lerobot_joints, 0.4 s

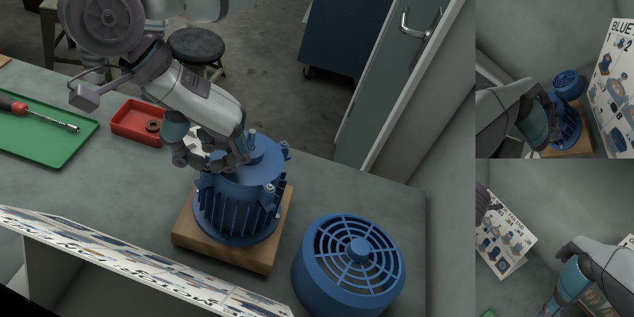R joints 84 37 -62 115 47 -97 64, 682 -69 364, 0 0 -100, 100 0 0, 119, tips 21 -14 152, 30 130 154, 6 130 155. L joints 101 41 -106 92 63 -106 143, 721 323 179, 0 8 -100, 1 -100 -8, 0, tips 24 -46 133, 27 -71 136, 9 -54 89. Torso joints 539. Base. Camera 1102 328 621, -68 6 -73, -3 99 12
{"right_j1.pos": 83.7, "right_j2.pos": 37.3, "right_j3.pos": -61.6, "right_j4.pos": 115.5, "right_j5.pos": 46.8, "right_j6.pos": -96.9, "right_j7.pos": 64.0, "right_grip.pos": 100, "right_thumb_x.pos": 21.3, "right_thumb_y.pos": -13.6, "right_thumb_z.pos": 151.9, "right_index_x.pos": 30.0, "right_index_y.pos": 129.6, "right_index_z.pos": 153.6, "right_middle_x.pos": 5.7, "right_middle_y.pos": 130.3, "right_middle_z.pos": 154.5, "left_j1.pos": 101.2, "left_j2.pos": 40.6, "left_j3.pos": -106.3, "left_j4.pos": 91.8, "left_j5.pos": 62.9, "left_j6.pos": -105.9, "left_j7.pos": 142.7, "left_grip.pos": 0, "left_thumb_x.pos": 24.4, "left_thumb_y.pos": -46.1, "left_thumb_z.pos": 133.1, "left_index_x.pos": 27.3, "left_index_y.pos": -70.9, "left_index_z.pos": 136.0, "left_middle_x.pos": 8.7, "left_middle_y.pos": -53.7, "left_middle_z.pos": 89.1, "t1.pos": 539.4, "forward.pos": 0.0, "left.pos": 0.0, "turn_left.pos": 0.0}

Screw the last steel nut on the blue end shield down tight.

{"right_j1.pos": 83.7, "right_j2.pos": 37.3, "right_j3.pos": -61.6, "right_j4.pos": 115.5, "right_j5.pos": 46.7, "right_j6.pos": -96.9, "right_j7.pos": 64.0, "right_grip.pos": 100, "right_thumb_x.pos": 21.2, "right_thumb_y.pos": -13.5, "right_thumb_z.pos": 151.9, "right_index_x.pos": 30.0, "right_index_y.pos": 129.5, "right_index_z.pos": 153.6, "right_middle_x.pos": 5.7, "right_middle_y.pos": 130.2, "right_middle_z.pos": 154.5, "left_j1.pos": 101.8, "left_j2.pos": 42.3, "left_j3.pos": -107.1, "left_j4.pos": 94.7, "left_j5.pos": 59.8, "left_j6.pos": -102.9, "left_j7.pos": 137.5, "left_grip.pos": 0, "left_thumb_x.pos": 25.2, "left_thumb_y.pos": -53.6, "left_thumb_z.pos": 129.3, "left_index_x.pos": 28.9, "left_index_y.pos": -62.2, "left_index_z.pos": 131.4, "left_middle_x.pos": 8.8, "left_middle_y.pos": -54.0, "left_middle_z.pos": 82.8, "t1.pos": 539.4, "forward.pos": 0.0, "left.pos": 0.0, "turn_left.pos": 0.0}
